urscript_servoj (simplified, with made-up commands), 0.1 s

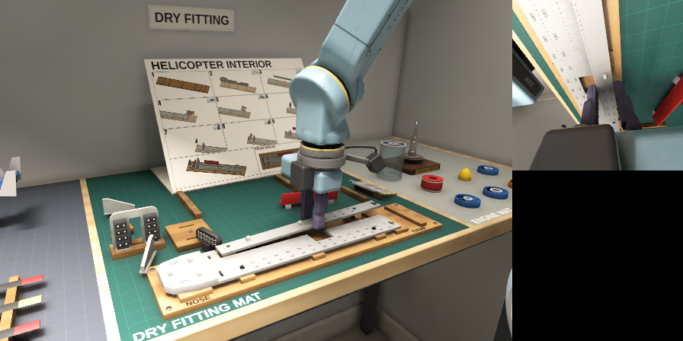R joints 29 20 31 134 -28 35 -82, 407 -15 39, 0 1 -100, 100 0 0, 21. Torso joints 430. Camera 15 300 287, 84 -44 -32, -47 -88 1
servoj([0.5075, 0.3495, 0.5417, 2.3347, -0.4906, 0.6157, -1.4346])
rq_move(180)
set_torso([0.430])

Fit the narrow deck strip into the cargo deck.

servoj([0.5148, 0.3540, 0.5461, 2.3362, -0.4838, 0.6049, -1.4382])
rq_move(255)
